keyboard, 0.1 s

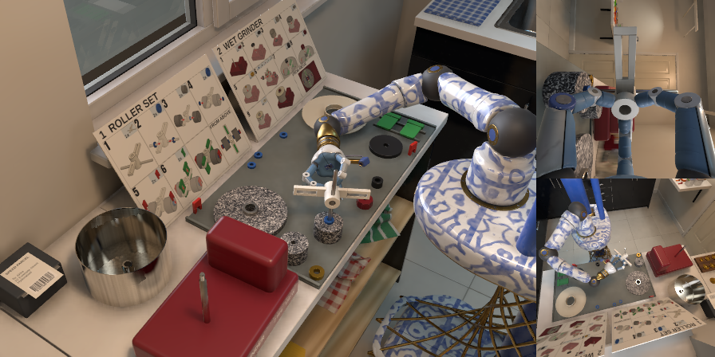R 160 979 1030, -4 -3 -100, -48 -88 5, 29, tips 0 -23 132, 20 10 132, -20 10 133. Base. Camera 1961, 1 67 74, 100 -1 0

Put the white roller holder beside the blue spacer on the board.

> x15
